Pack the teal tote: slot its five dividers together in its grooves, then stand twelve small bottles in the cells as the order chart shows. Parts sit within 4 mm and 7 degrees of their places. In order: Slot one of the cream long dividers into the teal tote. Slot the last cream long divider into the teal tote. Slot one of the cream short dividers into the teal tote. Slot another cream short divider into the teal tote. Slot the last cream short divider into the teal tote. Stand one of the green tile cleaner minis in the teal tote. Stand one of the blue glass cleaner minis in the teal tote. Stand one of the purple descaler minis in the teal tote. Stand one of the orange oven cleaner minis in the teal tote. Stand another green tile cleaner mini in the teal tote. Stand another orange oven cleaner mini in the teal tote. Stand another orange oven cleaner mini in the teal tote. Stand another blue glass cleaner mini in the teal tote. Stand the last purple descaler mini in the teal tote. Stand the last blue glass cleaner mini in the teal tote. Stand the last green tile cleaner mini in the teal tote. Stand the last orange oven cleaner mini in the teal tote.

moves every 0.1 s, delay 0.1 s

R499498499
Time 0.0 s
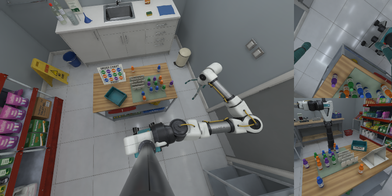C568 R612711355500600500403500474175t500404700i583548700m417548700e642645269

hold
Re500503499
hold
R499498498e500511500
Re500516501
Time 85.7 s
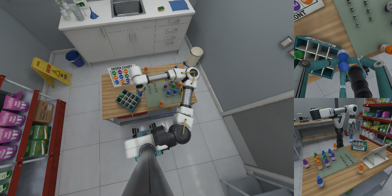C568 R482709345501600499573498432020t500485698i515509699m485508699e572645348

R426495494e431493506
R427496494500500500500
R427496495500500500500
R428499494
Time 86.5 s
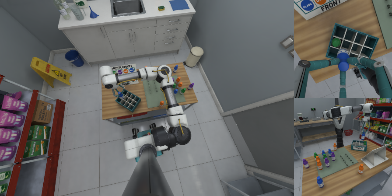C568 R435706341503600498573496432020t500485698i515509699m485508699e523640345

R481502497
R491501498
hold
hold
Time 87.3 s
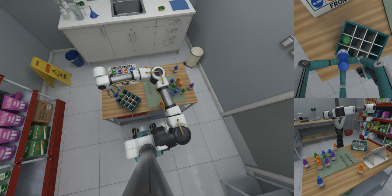C568 R429708341502600498573497432020t500485698i515509699m485508699e519641344

R500533501
R500545500499500500500t500510497i483490493m517492494
R500552500e499527502
R500552499
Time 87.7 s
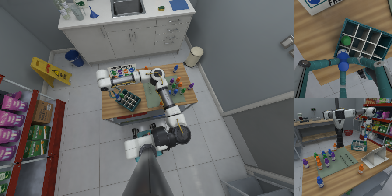C568 R429720342502600496573496432020t500485698i515509699m485509699e519649345

R500546499
R500539498
R500529498
R499520499
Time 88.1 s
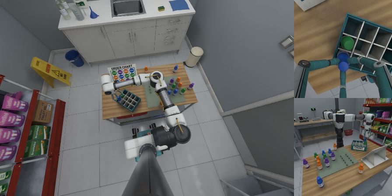C568 R429735342502600496573496432020t500485698i515509699m485509699e519656345

R499511499
R499505499
hold
hold
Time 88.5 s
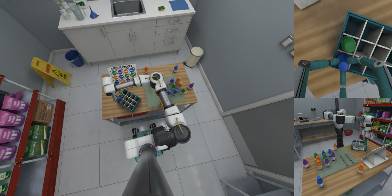C568 R429738342502600497573496432020t500485698i515509699m485509699e519658345

hold
R500500499t500508497i487493495m512493495
Rt500503500i496498499m504498499
R499501499t500499500i501500500m499500500
R499500499t500499500i501501500m499501500
R499499498t500498500i501501500m499501500
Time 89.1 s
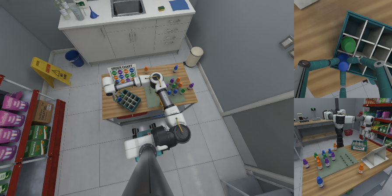C568 R429739342502600497573496432023t500484699i516510699m483509699e519658345

R500496499t500498500i502501500m498501500
R501485499t500494500i505502500m495503500
R505473501t500492500i506503500m494504500
R521468505t500493500i505503500m495503500
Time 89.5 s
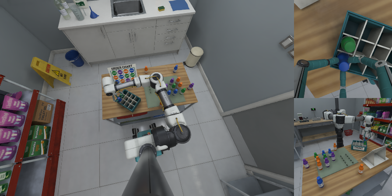C568 R429737342502600497573496432029t500481699i518511699m481511699e519658345

R539470511t500496501m498501500e540483511
R556479516t500498501e554485512
R565487519i501500500
R568493520500501500500
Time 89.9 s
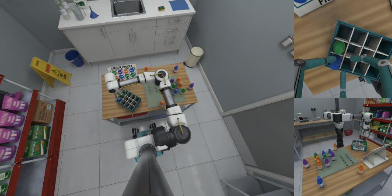C568 R442727346502600497573497432041t500473700i523514699m476514699e536651349

R569497519
R569499520
R569499520501500499500
R569500520e567498492
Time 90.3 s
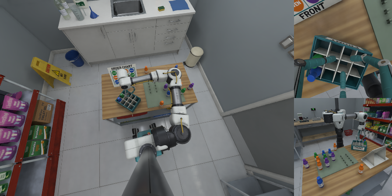C568 R463727353501600497573497431041t500473700i524513699m476514699e557652350

R569500519501501500500
R568499520
R568500520
R568500520
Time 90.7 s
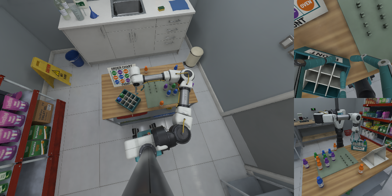C568 R485727361500600498572498431041t500473700i524513699m476514699e578652346

R569500519501501499500
R569500519e557499473
R569500519
R569500520501500500500
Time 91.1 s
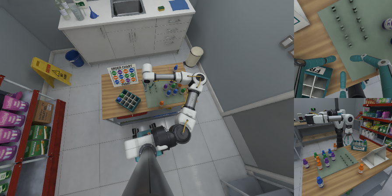C568 R505728367500600499572499430041t500473700i524513699m476514699e592653340

R568501520
R569501520501501500500
R568502520
R567503520
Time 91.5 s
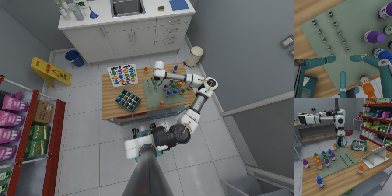C568 R527728374500600499572500430041t500473700i524513699m476514699e608653330

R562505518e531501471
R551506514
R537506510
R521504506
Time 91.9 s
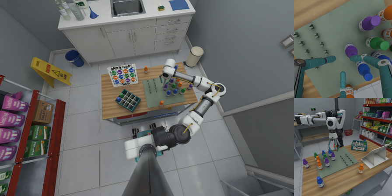C568 R549729380500600499571500430041t500473700i524513699m476514699e618653320

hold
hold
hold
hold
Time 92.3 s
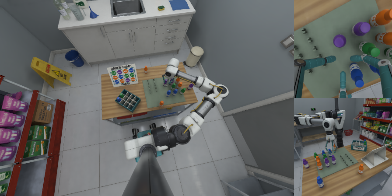C568 R553730382500600499571500430041t500473700i524513699m476514699e619653319

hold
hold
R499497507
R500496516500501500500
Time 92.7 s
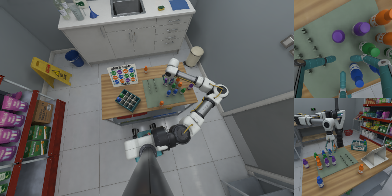C568 R553730382500600500571499430041t500473700i524513699m476514699e619653319

R501496531500502500500
R501498541500503500500
R501500541501503500500
R501501534
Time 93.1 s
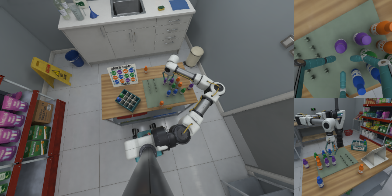C568 R553730393500600499569499428041t500473700i524513699m476514699e613653325

R501501521
hold
hold
hold
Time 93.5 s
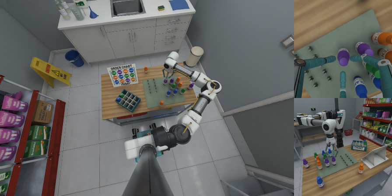C568 R553730399500600500569500427041t500473700i524513699m476514699e611654327

hold
R499508498t500503500i498499500m502499500
R499516498t500506500i496498500m504498500
R499518498i496498500e499504500
R500514499t500506500i496498500m504498500
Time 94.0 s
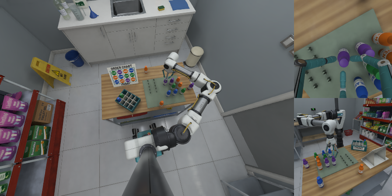C568 R553733399500600500569500427035t500477700i521512699m479512699e611655327

R499507499t500506500i496498500m504498500
Rt500506500i496498500m504498500
Rt500506500i496498500m504498500
R499499499t500502500i496497500m504498500
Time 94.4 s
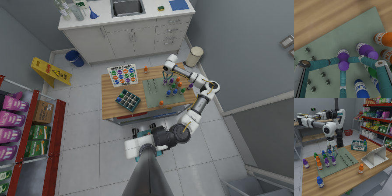C568 R553738400500600500569500427024t500484700i517510700m483510699e610657328

Rt500503499i497498499m502498499
Rt500508497i491494497m508495497
R500498499t500513495i485491494m514491494
R499496499t500514495i482490493m517490494
R499488498
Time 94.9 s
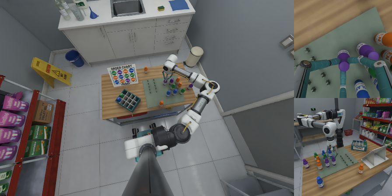C568 R553738400500600500569500427020t500486699i515510699m485509699e610657328

R497478498i483489493
R490463495
R480453491
R465450485
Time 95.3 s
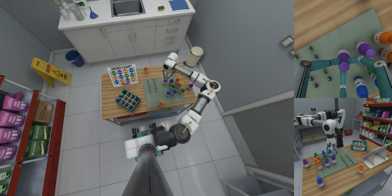C568 R551729399500600500568500427020t500486699i515510699m485509699e610654328

R452454480e485484512
R443462476499500500500e480484515
R437469473e473485519
R434475472499500499500e471486519
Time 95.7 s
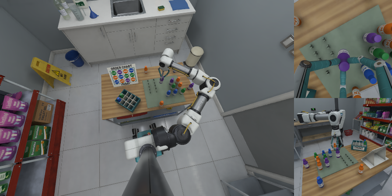C568 R535715391500600500569500427020t500486699i515510699m485509699e604647332

R432480471
R431485470
R431488471499500500500
R431490471e459493520
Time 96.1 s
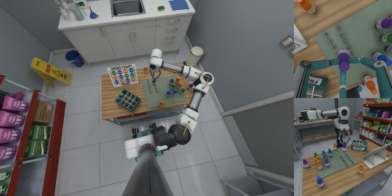C568 R516711384501600500569499427020t500486699i515510699m485509699e596645337

R431491470m517491494e455492519
R431493470499500500500e454490518
R431494470
R431495470
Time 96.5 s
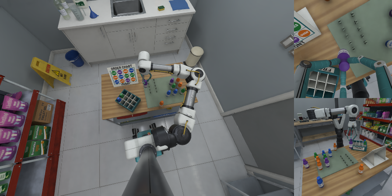C568 R491708373501600498569498427020t500486699i516509699m485509699e577641345

R430496471
R430498470
R431498471e442495508
R436499472
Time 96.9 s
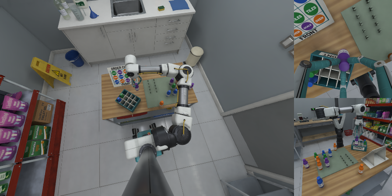C568 R470708364502600498569497427020t500486699i516509699m485509699e558640349

R443498475500500500500
R455499480
R467499485
R481499491
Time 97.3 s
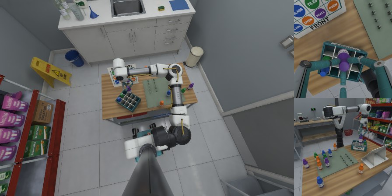C568 R455708358502600498569497427020t500486699i516509699m485509699e546639349

hold
R497498497
hold
hold
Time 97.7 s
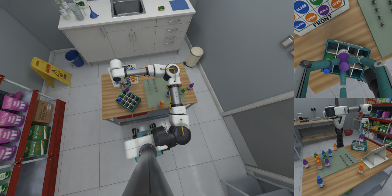C568 R452708356502600498569497427020t500486699i516509699m485509699e542640349

hold
R499507499
R499517499501500500500
R499534499e501515502
R499546499502500500500
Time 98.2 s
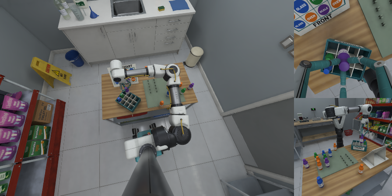C568 R452710356502600498569498427020t500486699i516509699m485509699e542641349

R499552498
R499553498
R499546499
R499539499t500512496i482490492m517491493
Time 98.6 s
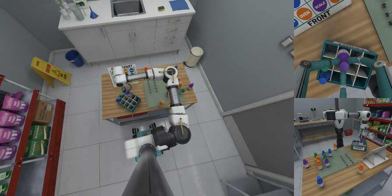C568 R452726357502600499569498427020t500486699i516509699m485509699e542649350

R499529498
R499521498
hold
R500505499
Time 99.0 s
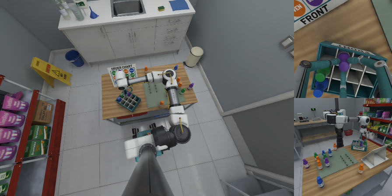C568 R451737356502600500569499427020t500486699i515509699m485509699e542655350

hold
hold
hold
R499500499t500509497i487492495m513493495
Rt500503499i495497499m504498499
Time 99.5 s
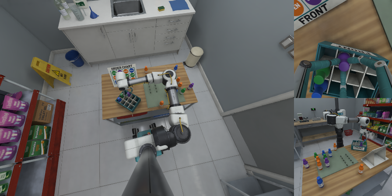C568 R452739356501600500569499427020t500486699i515509699m485509699e542656350

R499501499t500499500i501500500m499500500
Rt500499500i501501500m499501500
R499500498t500498500i501501500m498501500
R499497498t500498500i501501500m498501500
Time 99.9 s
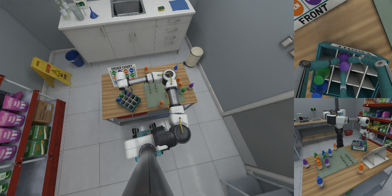C568 R451739357501600500569499427024t500485699i518511699m484510699e542657350

R499485499t500493500i504502500m495502500
R501471502t500490500i508504500m493503500e502484501
R507458513t500491500m495502500e509475500
R515453526501500500500i503502500
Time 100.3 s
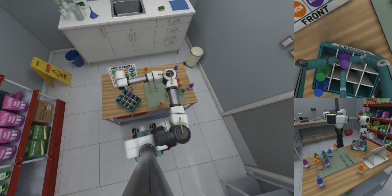C568 R452732357501600500569499427040t500475699i524514699m477513699e543652350

R523455540503500500500i499499500
R529465549504499501500
R532474556505499501500
R534481560505499502500
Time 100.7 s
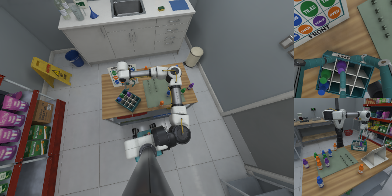C568 R459721370501600503569501428041t500473699i524514699m477513699e548647350

R535486561506499501500
R535489561506499501500e522498498
R535492561507499501500e519497498
R535494561507499502500
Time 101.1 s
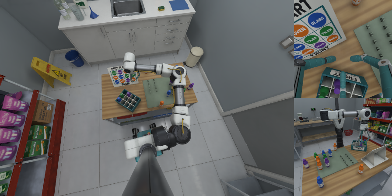C568 R470716390499600508570507429041t500473699i523513699m477513699e555646350

R535496561507499502500
R536497561506499502500
R536500562507500501500
R535503561507500501500
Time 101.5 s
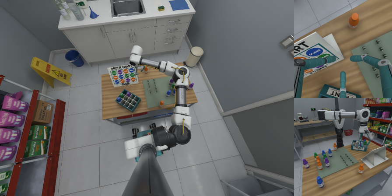C568 R482715414496599515570514430041t500473699i523513699m477513699e560646349

R535509560507499501500
R534516558506499501500
R530526553505499501500e490517501
R525534544504500501500e486519502
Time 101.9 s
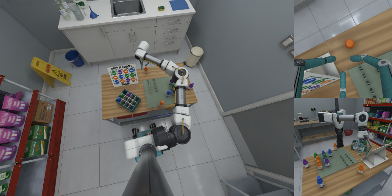C568 R493720434494598521570519432041t500473699i523513699m477513699e559650350

R516536529e486518502
R510531516e488507502
R504520506e493500500
hold
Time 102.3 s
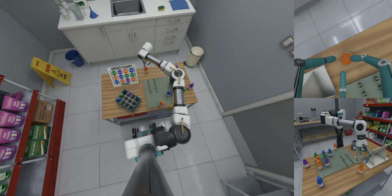C569 R497731442494597523570521432041t500473699i523513699m477513699e555653350

R500502499
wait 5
R500498498
hold
hold
R499498498
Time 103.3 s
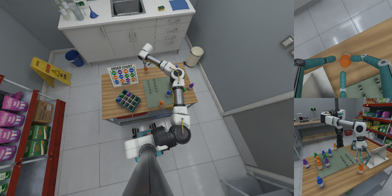C568 R497732442494597523570521432041t500473699i523513699m477513699e556652350

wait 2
R499510498t500504500i496498500m504498500
R499520498
R499524497t500504500i496498500
R499518498t500504500i496498500m503498500
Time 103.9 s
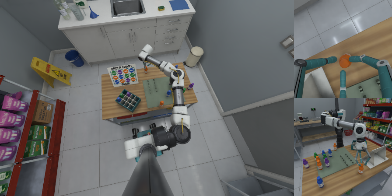C568 R497736442494597523570521432033t500477699i520511699m480511699e555655350

R499509498t500504500i496498500m503498500
R500504498t500504500i496498500m503498500
R500501498t500504500i496498500m503498500
Rt500504500i501500500m503498500
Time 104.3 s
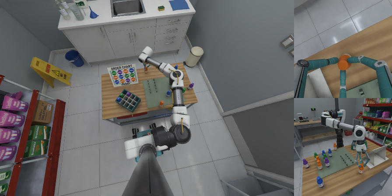C568 R497739442494597523570521432024t500482699i516509699m483509699e555657350

Rt500504500i501500500m499501500
Rt500502499i495497499m504499499
R499498498t500507498i488494497m510494497
R499496498t500508497i486492496m513492496
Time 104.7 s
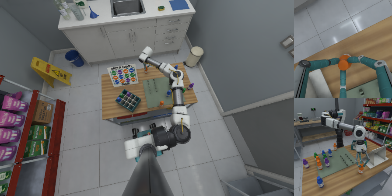C568 R497739442494597523570521432022t500484699i516509699m484509699e555657350

R499488498i488494496
R499477498i488494496
R499461497t500508497i488493495e500480500
R497448495m513493495
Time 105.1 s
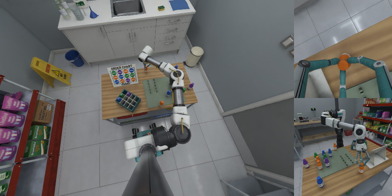C569 R497734441494597523570521432021t500484699i515509699m485508699e556654349

R493437490500499500500t500510497i486492495m515492495
R489433484t500511497i484491494m516491494
R484433476500498500500m517491493
R479436469500497499500i483490493
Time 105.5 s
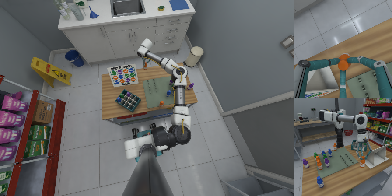C569 R494714438493597523571521433020t500485698i515509699m485508699e558644349

R473443461500495499500t500511496e503468495
R468451455499494499500
R464461449499492499500
R461469445499492500500
